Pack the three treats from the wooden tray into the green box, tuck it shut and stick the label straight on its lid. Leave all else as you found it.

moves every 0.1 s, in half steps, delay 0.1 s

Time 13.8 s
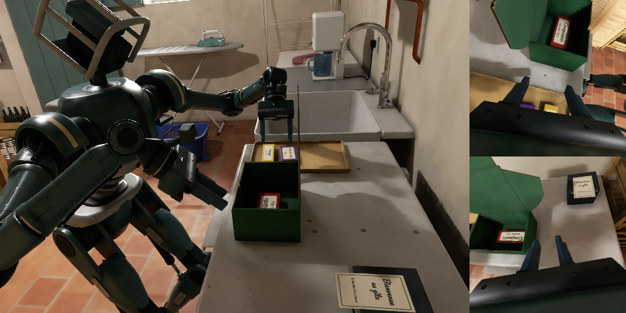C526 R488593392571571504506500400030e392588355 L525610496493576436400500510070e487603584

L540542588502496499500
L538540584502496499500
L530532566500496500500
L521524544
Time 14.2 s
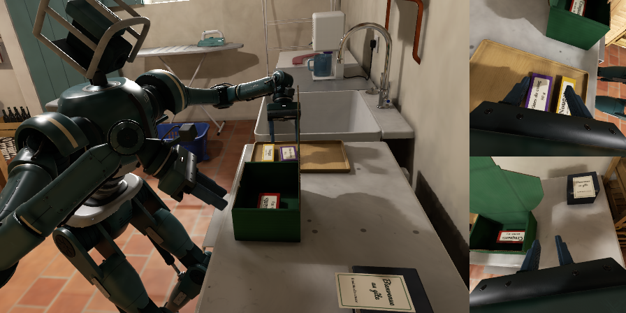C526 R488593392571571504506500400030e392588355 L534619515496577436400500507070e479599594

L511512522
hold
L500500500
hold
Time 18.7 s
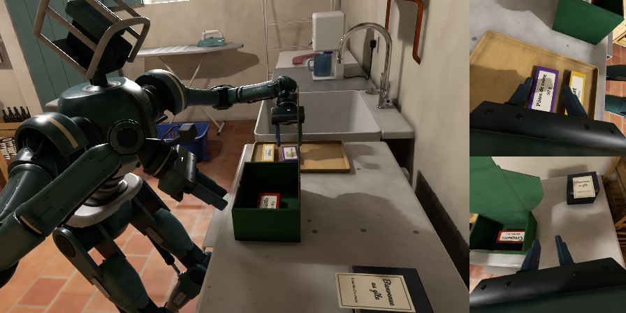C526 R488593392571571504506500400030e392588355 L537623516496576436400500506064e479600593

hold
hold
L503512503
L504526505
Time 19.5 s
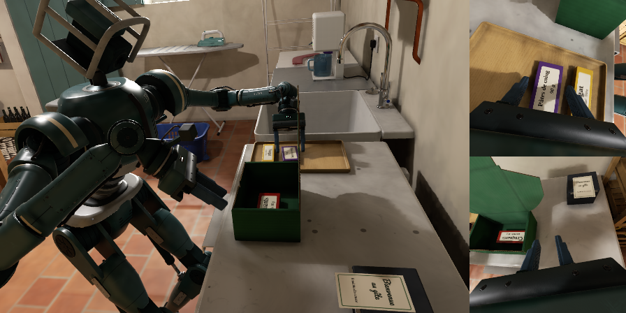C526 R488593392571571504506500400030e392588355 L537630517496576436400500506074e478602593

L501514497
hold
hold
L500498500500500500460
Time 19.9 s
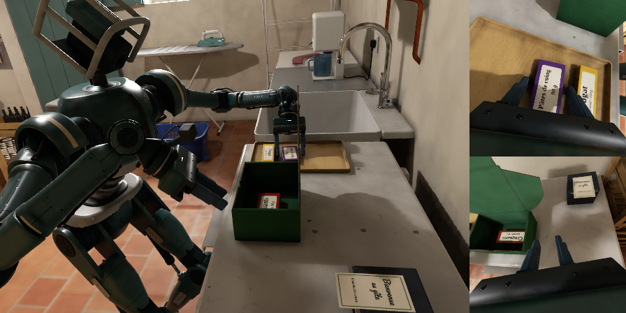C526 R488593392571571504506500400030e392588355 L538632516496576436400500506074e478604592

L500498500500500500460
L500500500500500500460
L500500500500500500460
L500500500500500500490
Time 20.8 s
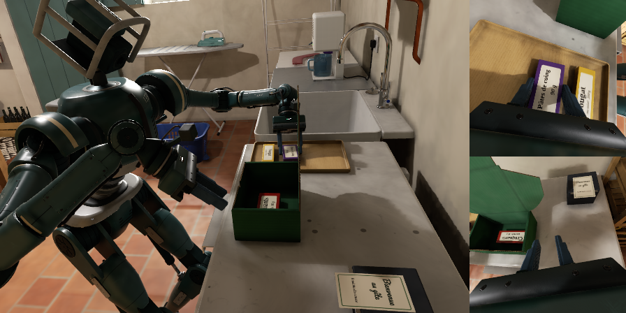C526 R488593392571571504506500400030e392588355 L538629516496576436400500506054e478603592

L500462500
L500476500
hold
hold
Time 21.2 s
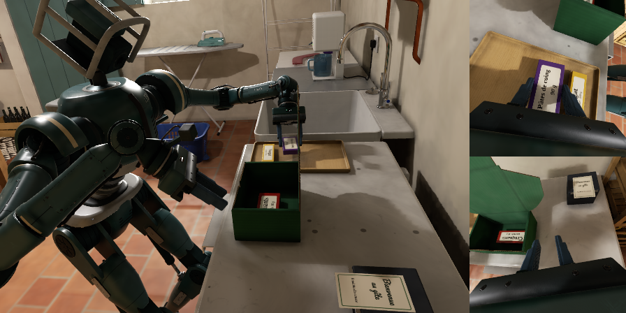C526 R488593392571571504506500400030e392588355 L538623516496577436400500506054e480601592

hold
L490490482
L479480461500502500500
L469468439
L462460422500504500500
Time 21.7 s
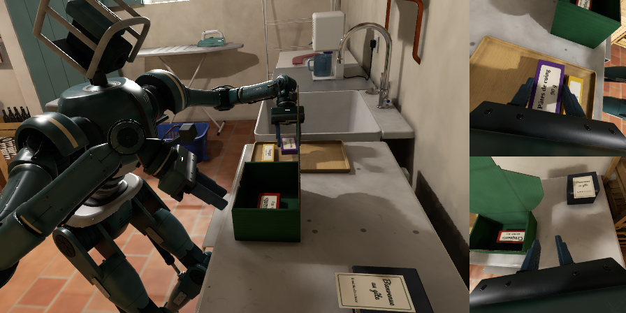C526 R488593392571571504506500400030e392588355 L535621512496576436400500507054e481601591

L456454413
L456454411500504500500
L458458411500504500500
L460462406500504500500
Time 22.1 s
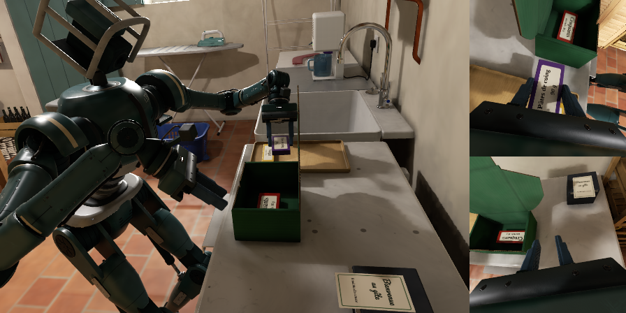C526 R488593392571571504506500400030e392588355 L525611491494577436400500509054e491604578

L463470403498504501500
L469476399498504501500
L474484397499504498500
L478490396499504498500
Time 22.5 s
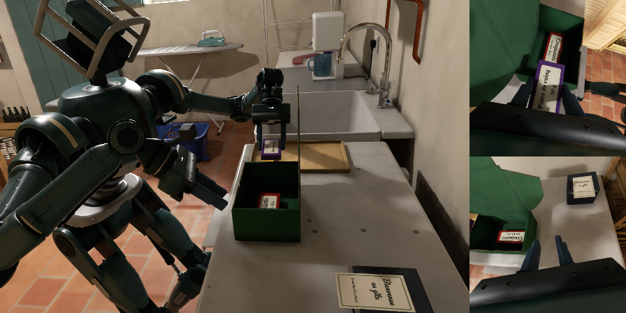C526 R488593392571571504506500400030e392588355 L517605470492577436401500512054e501605560

L482494394
L484502396498502501500
L488516399500504500500e508510411
L489532409e499514422
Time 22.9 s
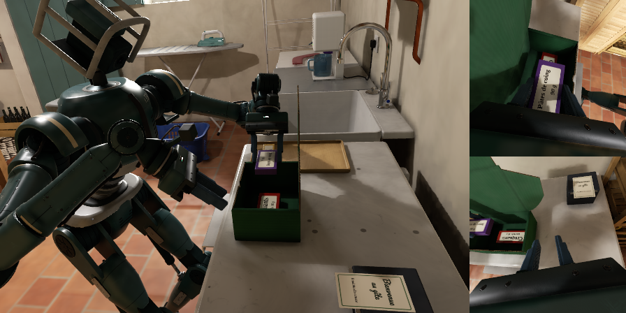C526 R488593392571571504506500400030e392588355 L513604449491577437401500514054e505605544

L492558437
L498578469
L501576491498500501500
L502558499
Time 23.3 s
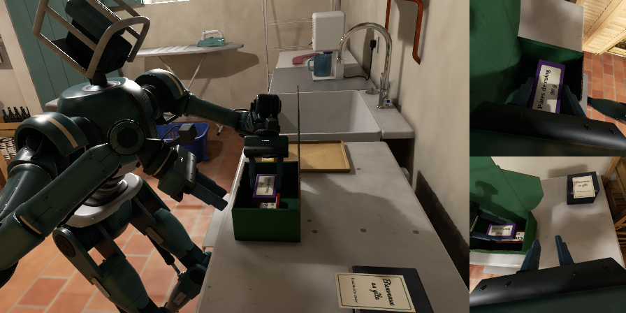C526 R488593392571571504506500400030e392588355 L511618435490577437401500516054e502612534

L501544502
L500532500500500500517
L500518500
hold
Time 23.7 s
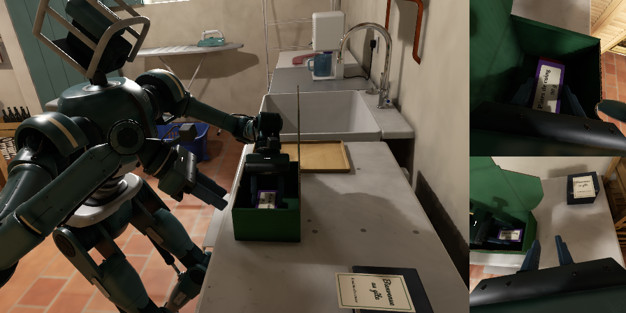C526 R488593392571571504506500400030e392588355 L511626435490577437401500516056e501615536

hold
hold
hold
L501480502
L500458506
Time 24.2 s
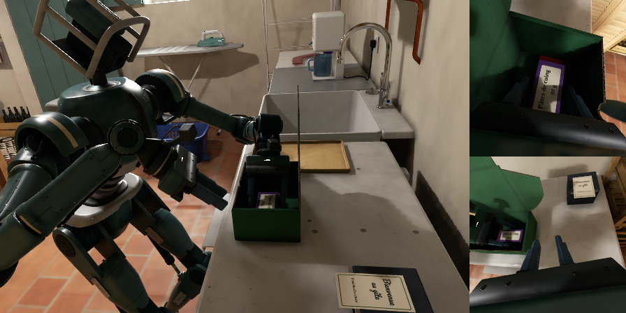C526 R488593392571571504506500400030e392588355 L511626435490577437401500516071e501615536

L501432508
L503416516500500500489
L505420540
L508444569
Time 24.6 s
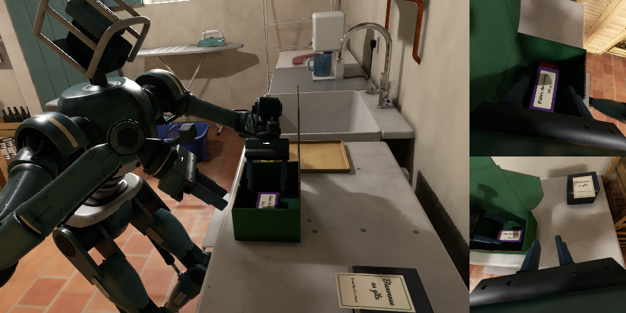C526 R488593392571571504506500400030e392588355 L512613437490576436401500516069e504609535

L513468589500498500500
L513486597e487504580
L512496599e479506583
L512498601e474502587
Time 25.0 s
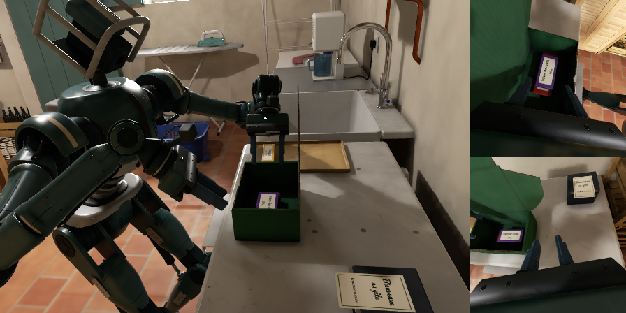C526 R488593392571571504506500400030e392588355 L514604457491576436401500515060e503606554

L513504603
L511510602501498502500
L508516601
L507520599500498500500
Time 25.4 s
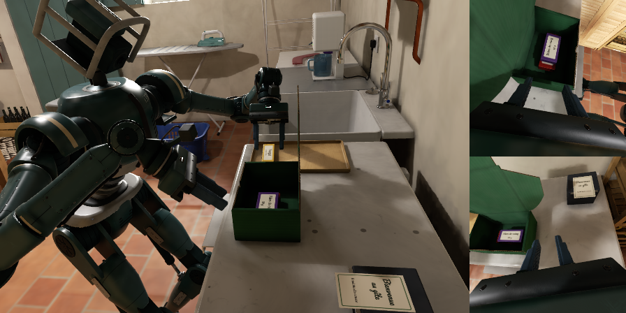C526 R488593392571571504506500400030e392588355 L517605477491576436401500514060e497605569

L507528597
L505534597
L502538596501498502500
L502540590
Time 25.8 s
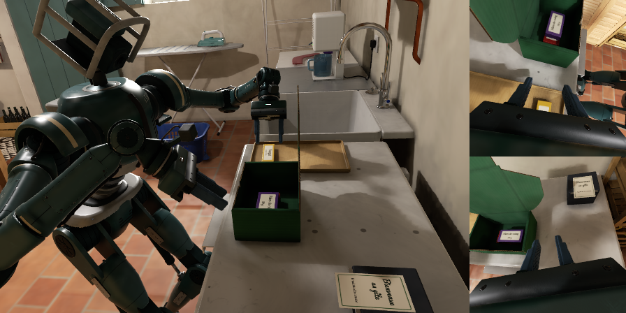C526 R488593392571571504506500400030e392588355 L518611499492576436401500513060e483601589

L502532569500498500500
L501522546
L501516534e476484516
L500516532e480532504
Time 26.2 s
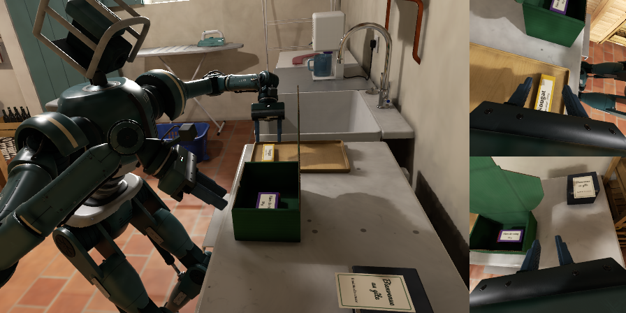C526 R488593392571571504506500400030e392588355 L519617514493576436401500512060e471586602

L499518534
L500520538
L500518538502498499500
L499512523
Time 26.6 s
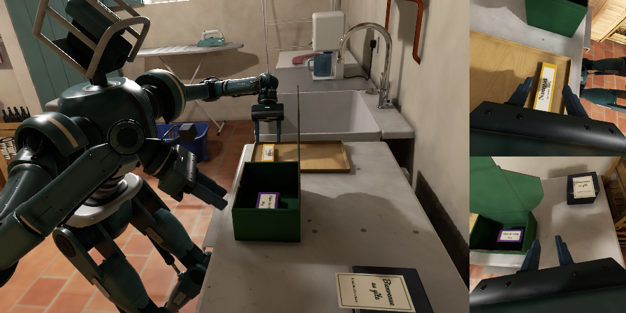C526 R488593392571571504506500400030e392588355 L519621523493576436401500511060e465598603

hold
L500502500501500502500
hold
hold
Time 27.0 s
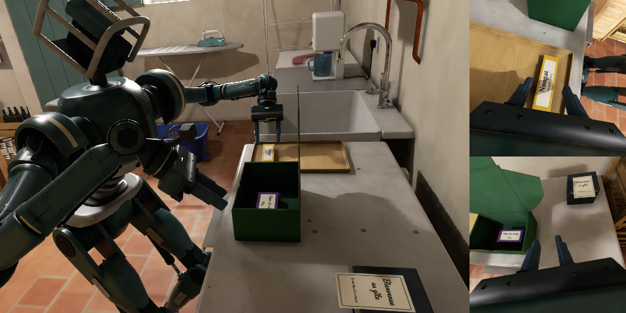C526 R488593392571571504506500400030e392588355 L519622524493577436401500511060e464598603

L499510492
L498524482
L498532480
L499534484500502500500
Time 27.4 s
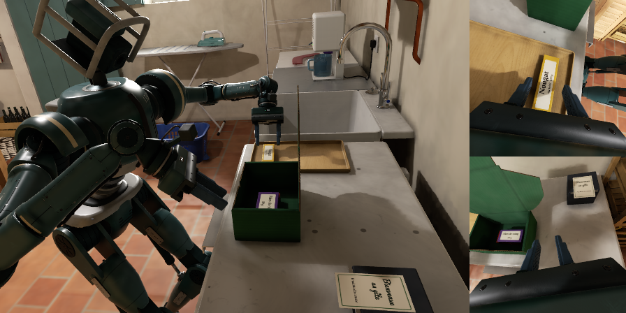C526 R488593392571571504506500400030e392588355 L519625523493577436401500511060e464598603

L498532488
L499528490
L500516494
hold
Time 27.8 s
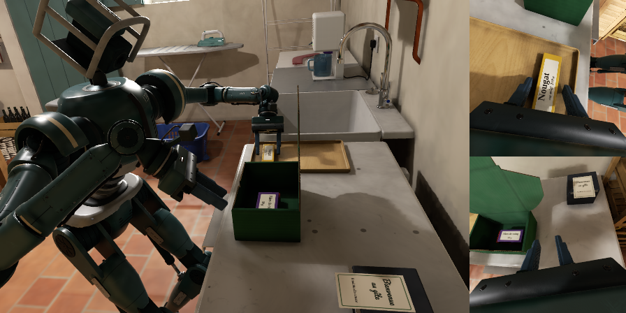C526 R488593392571571504506500400030e392588355 L519632520492577436401500512060e465599602

hold
L498500501500500500460
L498500501500500500460
L500500500500500500460
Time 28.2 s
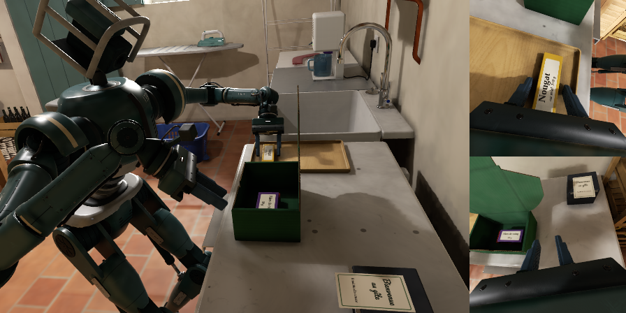C526 R488593392571571504506500400030e392588355 L519632519492577436401500512056e465599602

L500500500500500500460
L500500500500500500490
L500500500500500500490
L500498500500500500490
L500484500
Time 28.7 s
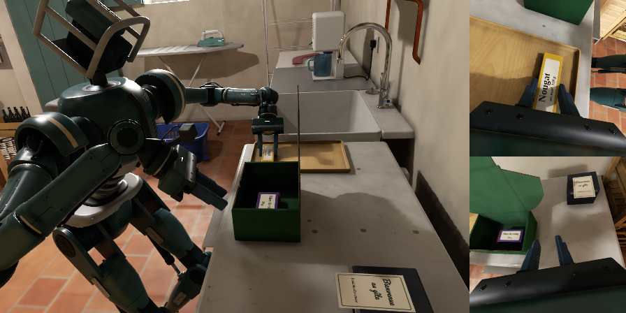C526 R488593392571571504506500400030e392588355 L519633519492576436401500512039e465599602

L500466500
L500458500
L500460500
L500476500
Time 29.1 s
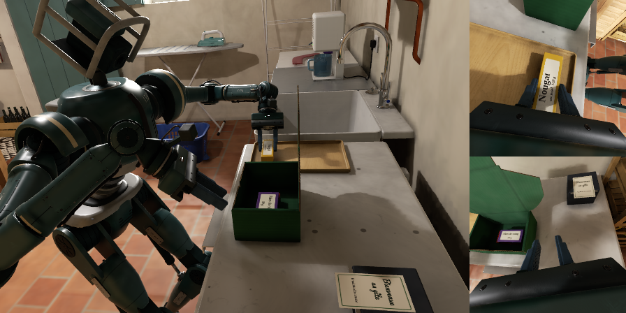C526 R488593392571571504506500400030e392588355 L519626519492577436401500512039e466596603

hold
L502498499
hold
L499498498
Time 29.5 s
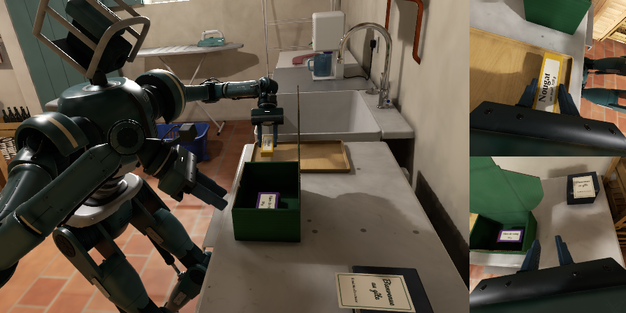C526 R488593392571571504506500400030e392588355 L519624519492577436401500512039e467595603

L498492482
L499482465
L501478458e530474490
L501478458e531516479
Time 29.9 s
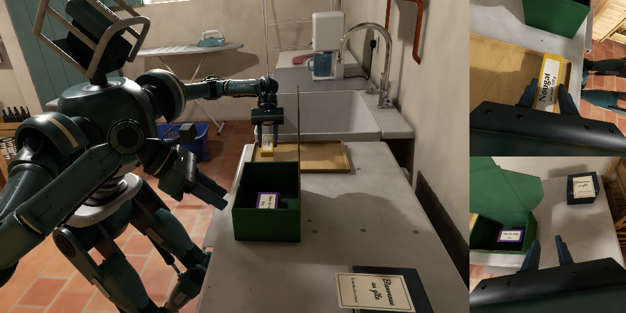C526 R488593392571571504506500400030e392588355 L518622515492577436401500512039e469591602

L500476456e534548468
L499476454500502500500e539550460
L498470437
L498460417499502498500
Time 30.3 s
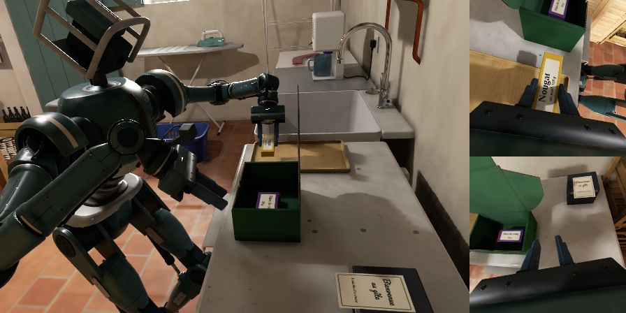C526 R488593392571571504506500400030e392588355 L518616504492577436401500512039e480600592

L496456404
L495460403500502500500
L494466401
L494472399
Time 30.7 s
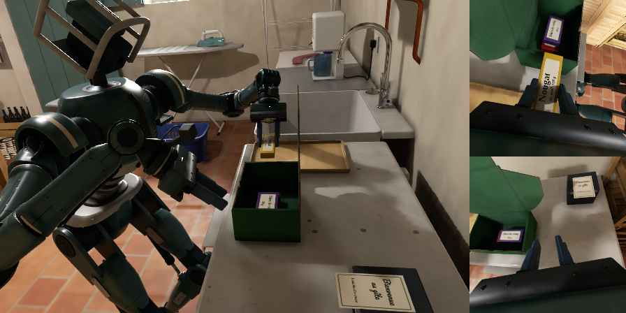C526 R488593392571571504506500400030e392588355 L517608486491577437401500514039e492605578

L491480398497502499500
L491486396
L489492396
L487498397
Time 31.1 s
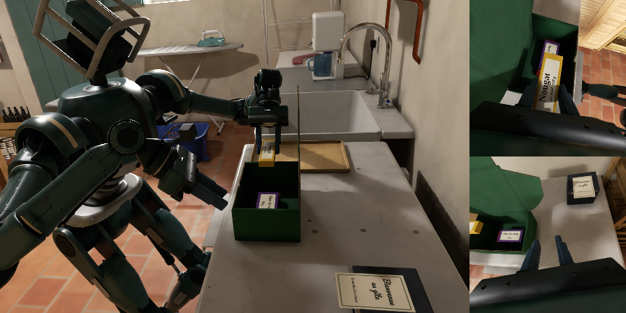C526 R488593392571571504506500400030e392588355 L515604464490577437401500515039e502606557

L488508399500502500500
L489518403
L492542425
L494566458
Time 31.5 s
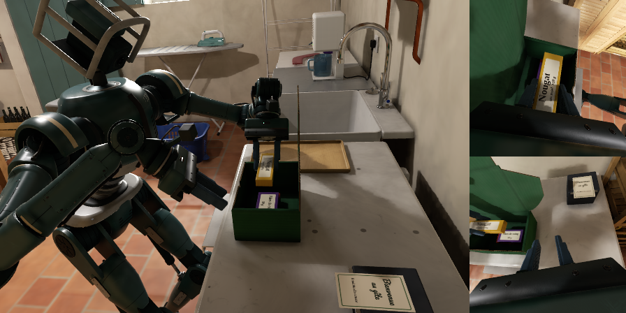C526 R488593392571571504506500400030e392588355 L512605441490577437401500516039e506605537

L498568482e480542498
L500556494
L500544500
L501534502500500500517
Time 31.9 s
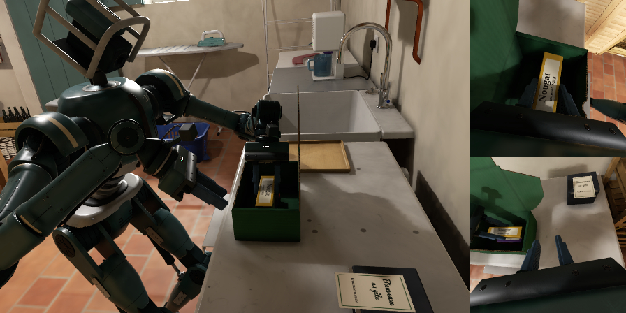C526 R488593392571571504506500400030e392588355 L511618435490577437401500516039e502612534

L501520502
hold
hold
hold
